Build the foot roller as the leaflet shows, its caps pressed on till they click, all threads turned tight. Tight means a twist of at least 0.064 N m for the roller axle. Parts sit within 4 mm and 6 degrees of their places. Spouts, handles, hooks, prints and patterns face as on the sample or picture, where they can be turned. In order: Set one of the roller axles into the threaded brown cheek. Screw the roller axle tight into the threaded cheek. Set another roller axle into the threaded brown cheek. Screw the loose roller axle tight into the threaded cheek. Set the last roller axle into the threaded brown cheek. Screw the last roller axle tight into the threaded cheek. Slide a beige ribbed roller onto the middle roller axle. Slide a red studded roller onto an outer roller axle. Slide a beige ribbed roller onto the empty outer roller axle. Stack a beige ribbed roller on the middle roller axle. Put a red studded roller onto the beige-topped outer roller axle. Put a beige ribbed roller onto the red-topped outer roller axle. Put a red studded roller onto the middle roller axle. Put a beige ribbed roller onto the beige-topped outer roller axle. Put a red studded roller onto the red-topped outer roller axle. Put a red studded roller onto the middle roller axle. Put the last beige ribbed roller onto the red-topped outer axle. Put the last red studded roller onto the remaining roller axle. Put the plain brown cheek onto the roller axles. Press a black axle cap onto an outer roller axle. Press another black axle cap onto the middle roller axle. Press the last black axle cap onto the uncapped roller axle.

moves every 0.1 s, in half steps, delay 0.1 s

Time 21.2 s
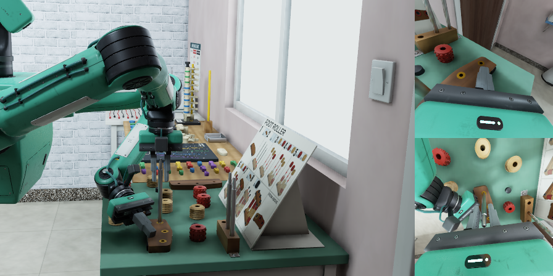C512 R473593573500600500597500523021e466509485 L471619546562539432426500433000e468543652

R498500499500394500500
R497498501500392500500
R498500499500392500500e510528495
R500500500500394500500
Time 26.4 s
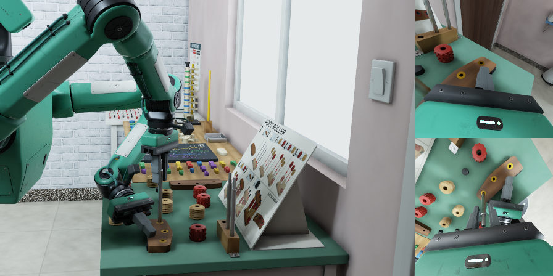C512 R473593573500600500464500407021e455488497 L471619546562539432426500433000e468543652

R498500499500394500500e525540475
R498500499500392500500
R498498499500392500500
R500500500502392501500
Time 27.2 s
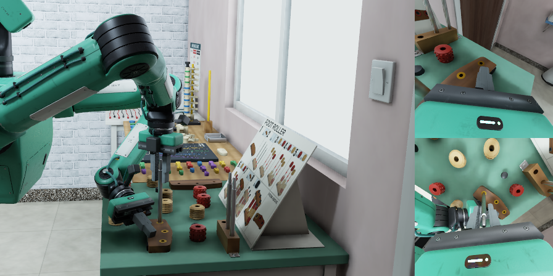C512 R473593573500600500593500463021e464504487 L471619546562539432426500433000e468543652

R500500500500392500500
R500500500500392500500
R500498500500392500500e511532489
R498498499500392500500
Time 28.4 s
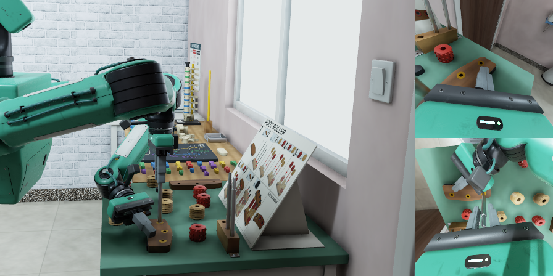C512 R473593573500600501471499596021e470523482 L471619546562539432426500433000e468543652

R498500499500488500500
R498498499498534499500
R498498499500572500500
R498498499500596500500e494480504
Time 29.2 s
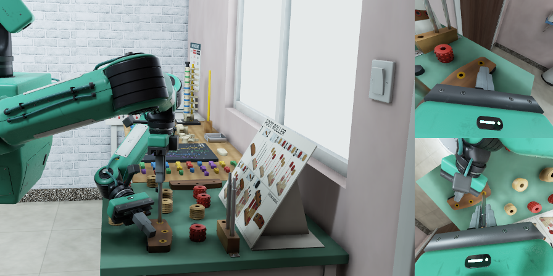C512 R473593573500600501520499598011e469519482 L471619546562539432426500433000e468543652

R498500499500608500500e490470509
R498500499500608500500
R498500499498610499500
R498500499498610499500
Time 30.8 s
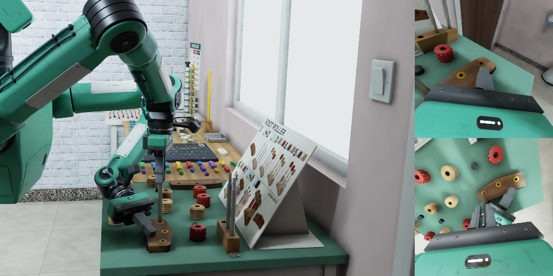C512 R473593573500600501481501402011e457491495 L471619546562539432426500433000e468543652

R496500499498608499500
R498500499497610501500e467458547
R498502499497608501500
R496500499497604501500
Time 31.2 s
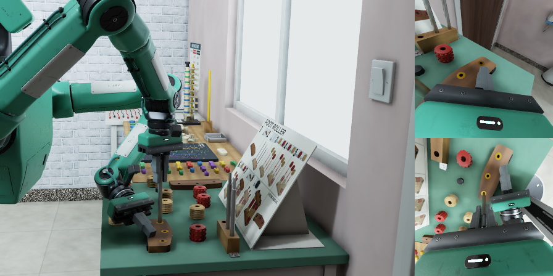C512 R473593573500600501417501444011e450482503 L471619546562539432426500433000e468543652

R496500499498586499500
R496500499497562501500
R496500499497534501500
R496500499497512501500
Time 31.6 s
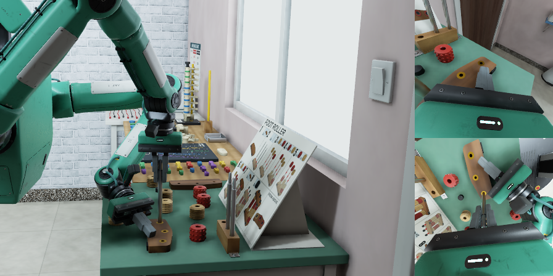C512 R474593573501600501400501503011e443475511 L471619546562539432426500433000e468543652

hold
hold
R496500499499476502510
R496500499499450502500
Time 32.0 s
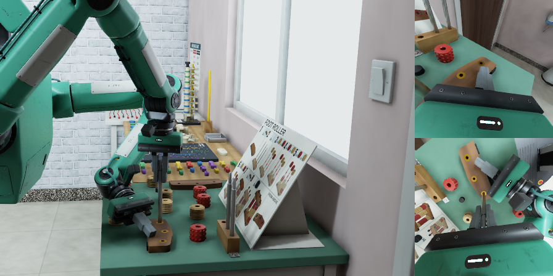C512 R474593573501600501400501509011e442475512 L471619546562539432426500433000e468543652

R498500499499422502500
R500500500500402500500
R500500500500390500500
R500498500500388500500
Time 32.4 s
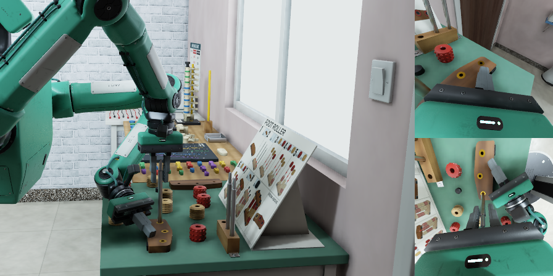C512 R473593573500600500408500460021e448480506 L471619546562539432426500433000e468543652

R500498500500388500500
R500500500500390500500
R500500500502390501500
R500498500502390501500
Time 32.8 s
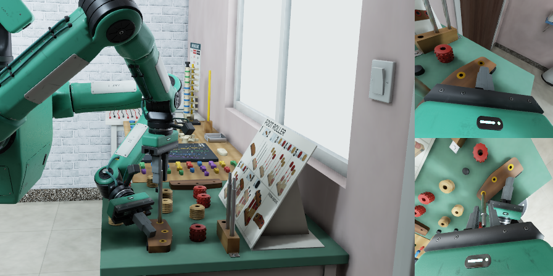C512 R473593573500600500466500406021e455489497 L471619546562539432426500433000e468543652

R499498497500390500500
R498500499500390500500e521538478
R498500499502388501500
R500500500502390501500
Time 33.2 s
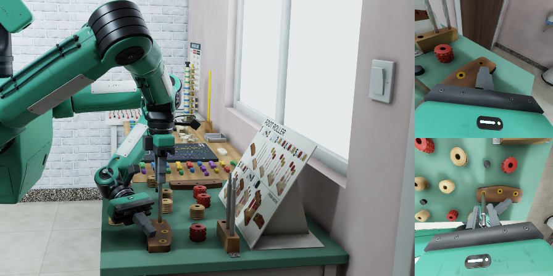C512 R473593573500600500544500410021e461498491 L471619546562539432426500433000e468543652

R500500500500390500500e519538484
R499500502500390500500
R497498501500388500500
R498500499500388500500e514534486
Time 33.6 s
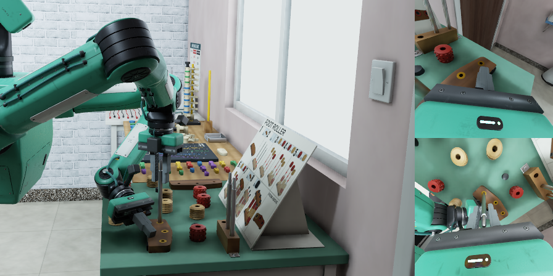C512 R473593573500600500595500468021e465506487 L471619546562539432426500433000e468543652

R499500497500390500500
R500498500500390500500
R500500500500388500500e512532492
R500500500500390500500
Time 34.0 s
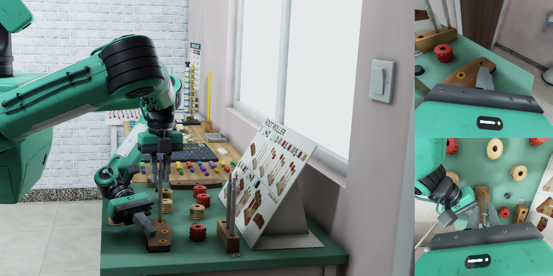C512 R473593573500600500593500537021e467513484 L471619546562539432426500433000e468543652

R498498499500388500500
R498500499499388502500e509528493
R497500501499390502500
R499500502500390500500
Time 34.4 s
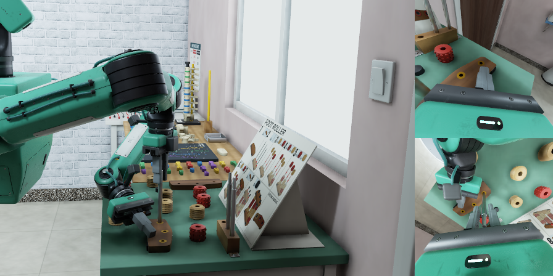C512 R473593573500600500528500596021e469519482 L471619546562539432426500433000e468543652

R500498500500390500500e508526497
R499498497500392500500
R498498499500410500500
R498500499500440500486
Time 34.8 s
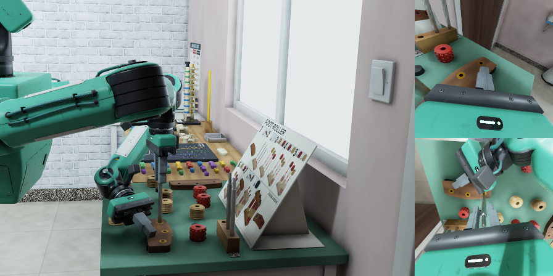C512 R473593573500600500452500588021e471524482 L471619546562539432426500433000e468543652

R500500500500488500500e499498502
R500500500500534500500
R499500502500574500500
R500500500500600500500
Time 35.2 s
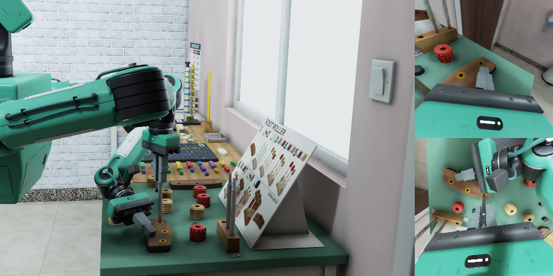C512 R473593573500600500440500580011e471524481 L471619546562539432426500433000e468543652

R500500500500612500500e493476506
R500500500500614500500
R500500500500614500500
R500500500500614500500e493472508
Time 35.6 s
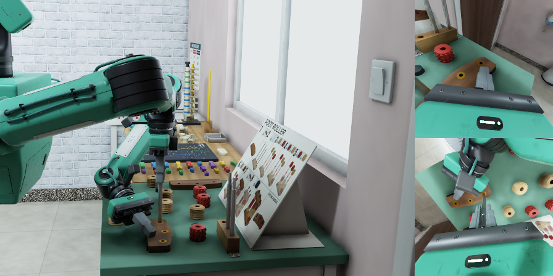C512 R473593573500600500511500599011e470520482 L471619546562539432426500433000e468543652

R498500499498614499500
R498500499498616499500
R499500497500614500500e490472509
R498500499500614500500
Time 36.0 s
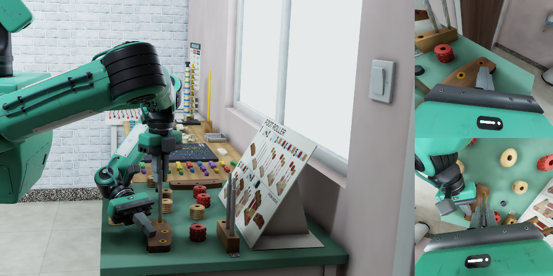C512 R473593573500600500581500559011e468514484 L471619546562539432426500433000e468543652

R498500499498612499500
R498500499498614499500e488468515
R498502499500612500500
R498502499500614500500e485464518
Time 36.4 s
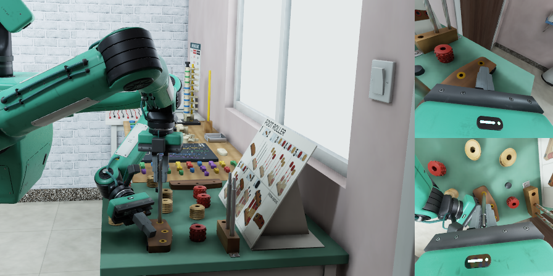C512 R473593573500600501598500482011e465508486 L471619546562539432426500433000e468543652

R496502499498614499500
R496502499498610499500
R496502499500590500500e487472518
R498502499499570502500
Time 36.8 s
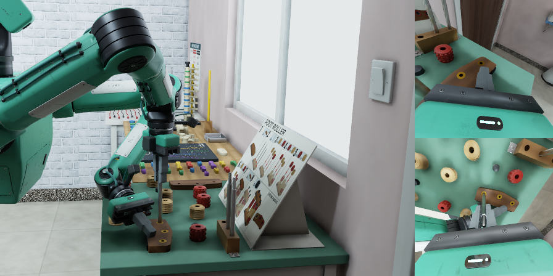C512 R473593573501600501562500421011e462500489 L471619546562539432426500433000e468543652

R498502499499558502500
R496502499500556500500
R496502499500556500500
R496502499498556499500e488478521
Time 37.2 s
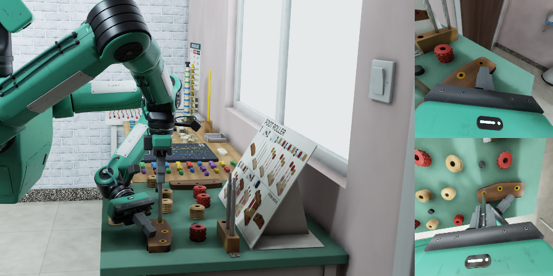C512 R474593573500600501511501401011e459495492 L471619546562539432426500433000e468543652

R498502499498556499500
R498502499500558500500
R498502499500558500500
R498502499499556502500
